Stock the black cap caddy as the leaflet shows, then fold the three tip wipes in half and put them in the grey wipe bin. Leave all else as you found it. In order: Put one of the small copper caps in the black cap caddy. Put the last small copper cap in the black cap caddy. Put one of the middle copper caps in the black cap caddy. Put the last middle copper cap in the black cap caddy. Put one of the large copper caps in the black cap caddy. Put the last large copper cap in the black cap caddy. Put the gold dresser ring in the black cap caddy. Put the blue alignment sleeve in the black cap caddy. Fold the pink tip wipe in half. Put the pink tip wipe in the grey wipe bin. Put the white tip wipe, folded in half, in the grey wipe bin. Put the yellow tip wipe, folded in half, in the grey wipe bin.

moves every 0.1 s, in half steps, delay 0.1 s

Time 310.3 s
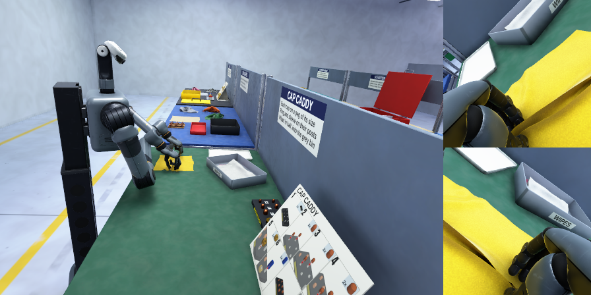C519 R434658614501600500600499507013t518533622i525561624m506563624r487540565e417633525 L432657661501600500400501493002t518461622i525441624m506445623r487459562e326574682

Rt502522491i499488496m500485494 Lr500500497
Ri499488496r500500497 Lm500511495r500499497
Rm500487495r500500497 Lt502479490i499513495m500512495
Rt502518492i499486495m500486494
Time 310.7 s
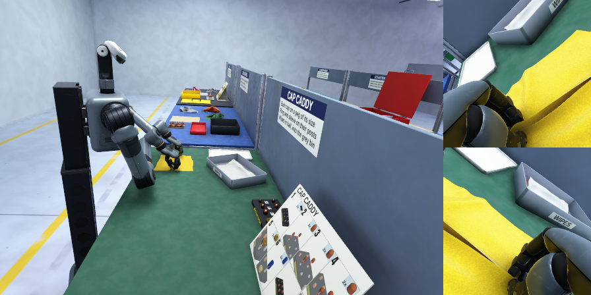C519 R434658614501600500600499507001t518541620i525559624m506558623r487540561e417633525 L432657661501600500400501494000t518458621i525442624m506446623r487458558e327574682

Rt502519492m500485494r500501497 Li499514495r500499499
Ri499486495 Lt503478490m500512494
Ri499485495
Rt503520491m500485493r500501499 Lm500513494
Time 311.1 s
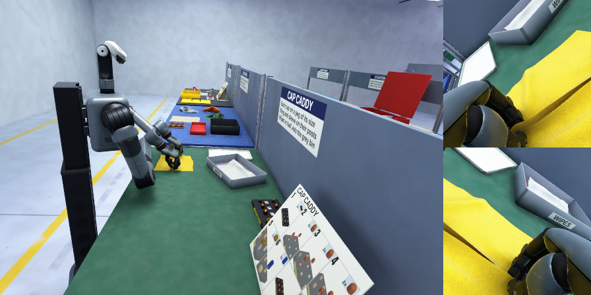C519 R434657614501600500600499507000t518541621i525558624m506557624r487541557e417633525 L432657661501600500400501494000t518458621i525442624m506446623r486457557e327574682

Rt503521490i499485494m500484493 Lt503477489i499515494
Ri499484494r500501499
hold
R496508499t503522490 L496504501
R494504500m500484493 L496500501
R496498501500500503500t503523490 L496494501499500501500
R497492500i499483493 L496486501
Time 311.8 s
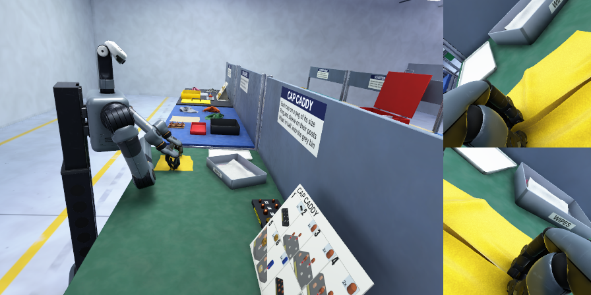C519 R434657614501600500600499507000t518540621i524558625m506555624r486543556e417633525 L431657661500600500400500493000t518458621i525442624m506447623r486457557e327574682

R499484499t503524489m500485492 L500480500
R500478500 L501478499m500513493
R501480501m500485491 L501478499500500503500
R500482500500500503500 L500482497
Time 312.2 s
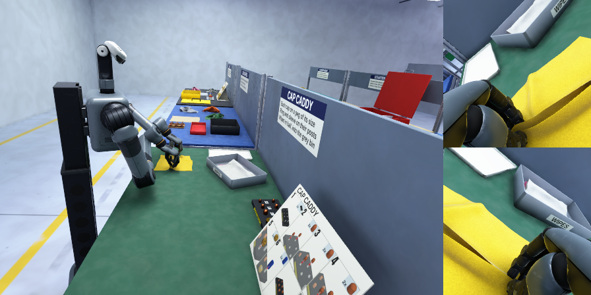C519 R434653614500600500600500507000t518540622i524557625m506554625r486543556e417632526 L431652661500600500400500493000t518459621i525442624m506447623r486457557e326570682

R500488500 L501488499
R500492500e507496504 L500492500
hold
hold
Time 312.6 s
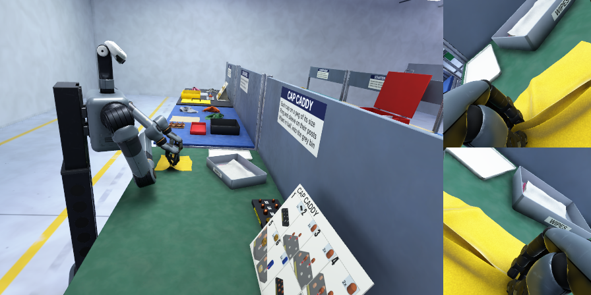C519 R434651614499600500600501507000t518540622i524557625m506554625r486543556e417632527 L431650661499600500400499494000t518459621i524442624m506447623r486457557e327567683

hold
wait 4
R501498499 L500496500
R504494499500498497500 L500492497500498497500
R510488496500496497500 L503486494500496497500
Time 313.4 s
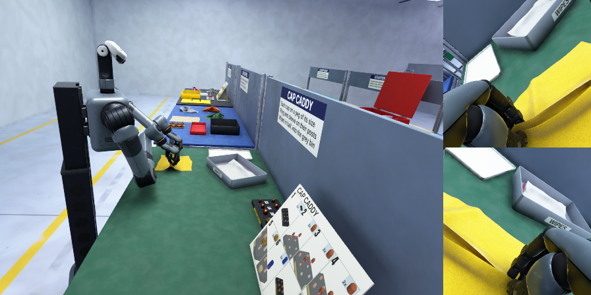C519 R434651614499600500600501507000t518540622i524557625m506554625r486543556e418632527 L431649661499600500400499493000t518459621i524442624m506447623r486457557e327567683

R514482494500494497500 L506482491500494497500
R517478494500494497500 L507478490501492496500
R518474493500494494500 L507474487501492496500
R520472491500492494500 L507472487501490496500
